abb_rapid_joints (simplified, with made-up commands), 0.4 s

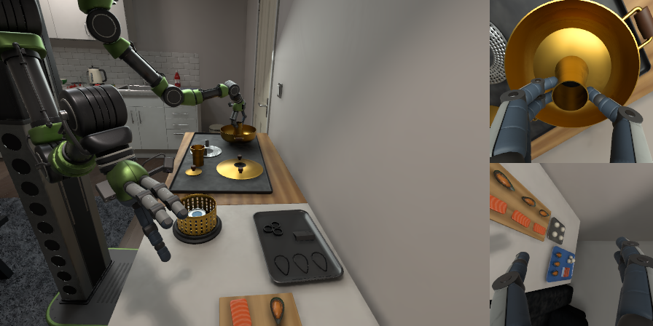R joints 40 17 111 4 -106 7, 555 -602 286, 67 -58 -46, 28 -38 88, 126, tips 0 -75 146, 12 74 147, -12 74 147. L joints 31 36 65 -12 -62 -161, 640 580 131, 0 0 -100, 67 74 0, 39, tips 0 28 145, 12 -28 147, -12 -28 146. Torso joints 723. Camera 664 -884 547, 2 91 -42, 100 0 4
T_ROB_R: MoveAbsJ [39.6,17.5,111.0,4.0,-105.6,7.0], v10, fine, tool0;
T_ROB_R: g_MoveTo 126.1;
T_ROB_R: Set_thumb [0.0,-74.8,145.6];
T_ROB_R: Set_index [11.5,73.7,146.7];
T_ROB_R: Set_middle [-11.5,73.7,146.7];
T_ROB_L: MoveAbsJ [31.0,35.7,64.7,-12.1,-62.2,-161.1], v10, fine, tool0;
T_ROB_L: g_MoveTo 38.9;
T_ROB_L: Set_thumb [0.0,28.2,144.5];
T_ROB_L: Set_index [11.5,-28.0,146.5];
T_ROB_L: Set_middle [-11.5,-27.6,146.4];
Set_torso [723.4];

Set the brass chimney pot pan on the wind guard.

T_ROB_R: MoveAbsJ [39.7,17.4,110.9,4.1,-105.5,6.9], v10, fine, tool0;
T_ROB_R: Set_index [11.5,73.6,146.8];
T_ROB_R: Set_middle [-11.5,73.6,146.8];
T_ROB_L: MoveAbsJ [24.7,29.9,85.3,-13.9,-77.5,-159.9], v300, fine, tool0;
T_ROB_L: g_MoveTo 23.9;
T_ROB_L: Set_thumb [0.0,1.7,134.7];
T_ROB_L: Set_index [11.5,-5.9,139.9];
T_ROB_L: Set_middle [-11.5,-5.6,139.3];
